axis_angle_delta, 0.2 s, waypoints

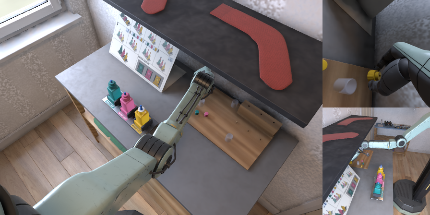R 786 342 53, 49 -19 -85, 36 93 0, 14, tips 20 34 148, 20 82 150, 8 53 82, -13 49 74. Base. Camera 237 -91 888, 30 46 -83, 83 -56 -1

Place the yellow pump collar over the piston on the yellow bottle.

position: -3.1 0.3 1.8; rotation: -0.01 0.05 1.00 1.5; gripper: 0.0; thumb: 0.1 1.1 -0.3; index: 0.2 -1.3 -0.3; middle: 0.0 0.0 -0.4; ring: 0.0 0.1 -0.3
base: 0.0 0.0 0.0
